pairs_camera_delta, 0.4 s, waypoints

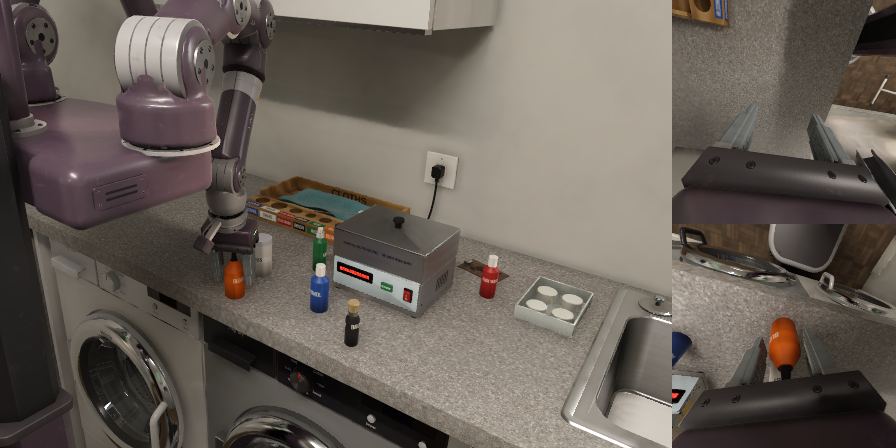R -199 100 1088, -2 83 56, -99 -11 13, 52. L -429 -239 1314, -5 92 39, -58 29 -76, 70. Base. Camera 579, 5 -92 -40

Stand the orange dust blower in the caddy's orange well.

R: position x=+0 y=+0 z=+0 rotation rx=+0.2 ry=+0.3 rz=-0.6 grip=-6 | L: position x=+0 y=+1 z=+0 rotation rx=+0.2 ry=+0.1 rz=+0.1 | base forward=+1 left=+0 turn_left=+0.0
